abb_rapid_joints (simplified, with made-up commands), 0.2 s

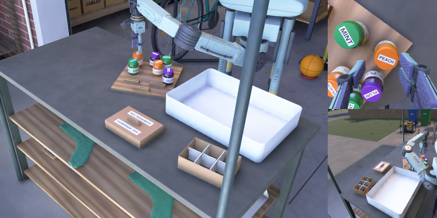R joints 46 114 87 80 67 97 -75, 236 -561 122, 0 1 -100, -79 -61 -1, 57. Torso joints 604. Base. Camera 1828 72 957, -78 -24 -58, -31 95 3
MoveAbsJ [46.1,114.1,87.1,79.6,66.6,97.3,-75.3], v10, fine, tool0;
g_MoveTo 57.0;
Set_torso [604.2];
Set_base [0.0,0.0,0.0];

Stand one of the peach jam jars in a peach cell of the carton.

MoveAbsJ [46.9,113.7,87.5,79.2,67.3,96.5,-75.3], v50, fine, tool0;
Set_base [-0.3,-0.1,0.0];
